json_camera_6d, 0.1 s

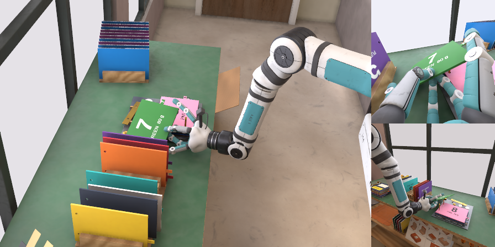R -57 24 1607, -91 -19 36, 27 40 88, 2, tips 0 -7 146, 95 -31 142, 6 8 147, -6 8 146, -96 -31 142. Base. Camera 1076, 6 -79 -61
{"arm": {"position": [-0.057, 0.024, 1.607], "rotation": [0.309, -0.899, 0.312, 0.269, 0.397, 0.877], "gripper": 0.002, "thumb": [0.000, -0.007, 0.146], "index": [0.095, -0.031, 0.142], "middle": [0.006, 0.008, 0.147], "ring": [-0.006, 0.008, 0.146], "little": [-0.096, -0.031, 0.142]}, "base": [0.000, 0.000, 0.000]}

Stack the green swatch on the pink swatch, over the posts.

{"arm": {"position": [-0.057, 0.016, 1.599], "rotation": [0.321, -0.877, 0.358, 0.243, 0.441, 0.864], "gripper": 0.011, "thumb": [0.000, 0.015, 0.130], "index": [0.092, -0.030, 0.144], "middle": [-0.008, -0.010, 0.131], "ring": [0.007, -0.010, 0.132], "little": [-0.096, -0.031, 0.141]}, "base": [0.000, 0.000, 0.000]}
